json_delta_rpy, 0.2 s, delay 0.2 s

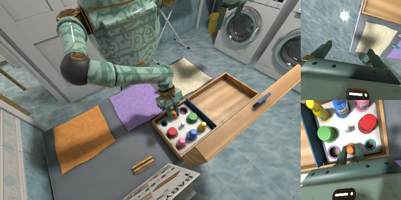R 542 -58 851, 41 0 -91, -1 -100 0, 24. L 387 386 1071, 0 0 -100, 0 -100 0, 110. Base. Camera 771 -288 1422, -52 27 -81, 56 83 -8

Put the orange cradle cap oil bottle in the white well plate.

{"right": {"position": {"x": -0.3, "y": -0.6, "z": -0.6}, "grip": 0.35}}
